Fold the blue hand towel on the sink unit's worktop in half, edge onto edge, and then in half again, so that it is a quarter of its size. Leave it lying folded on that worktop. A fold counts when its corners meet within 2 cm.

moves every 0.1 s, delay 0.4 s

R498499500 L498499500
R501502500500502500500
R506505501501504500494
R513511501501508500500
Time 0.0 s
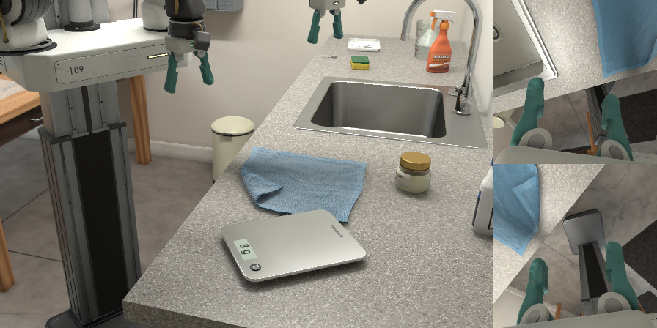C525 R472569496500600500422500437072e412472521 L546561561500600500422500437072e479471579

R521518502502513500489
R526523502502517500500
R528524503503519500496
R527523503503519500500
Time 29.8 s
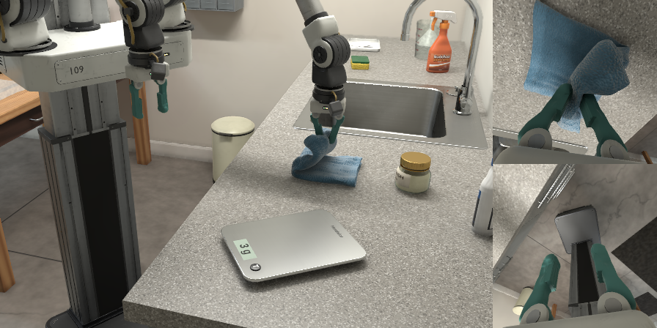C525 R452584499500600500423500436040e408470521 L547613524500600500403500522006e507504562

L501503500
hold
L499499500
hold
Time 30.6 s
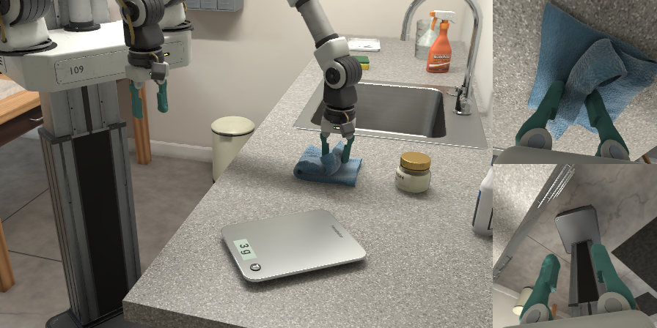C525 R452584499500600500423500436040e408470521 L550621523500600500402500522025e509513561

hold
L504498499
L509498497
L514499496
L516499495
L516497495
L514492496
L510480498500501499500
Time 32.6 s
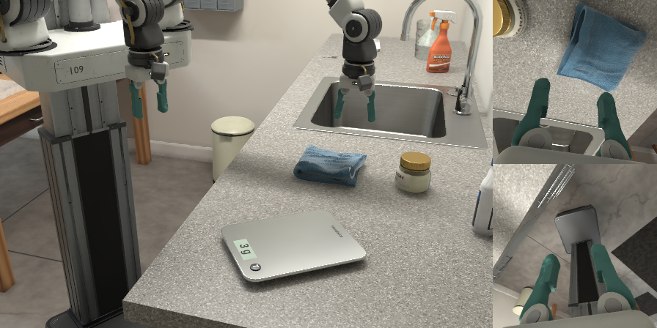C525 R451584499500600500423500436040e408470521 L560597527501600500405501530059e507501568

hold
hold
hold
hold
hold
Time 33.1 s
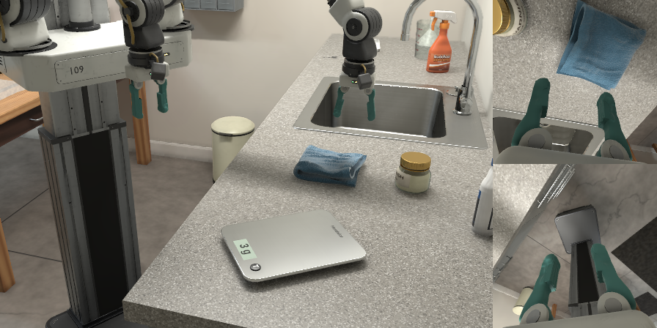C525 R452584499500600500423500436040e408470521 L560596527500600500405500531059e507501568

hold
hold
hold
hold
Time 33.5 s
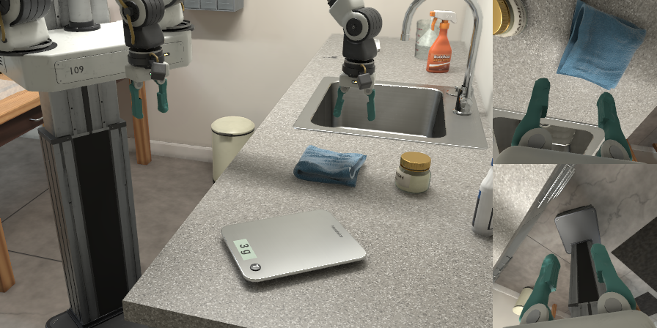C525 R452584499500600500423500436040e408470521 L560596527500600500405500531059e507501568

hold
hold
hold
hold
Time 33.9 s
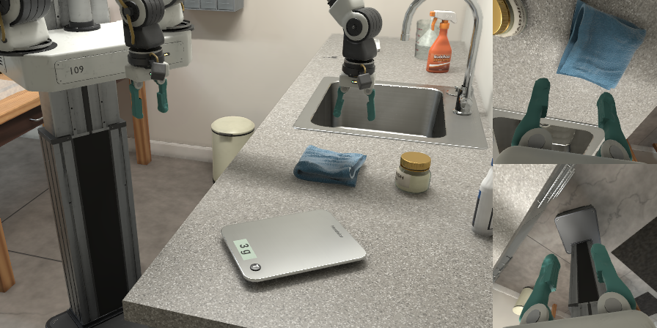C525 R452584499500600500423500436040e408470521 L560596527500600500405500531059e507501568

done
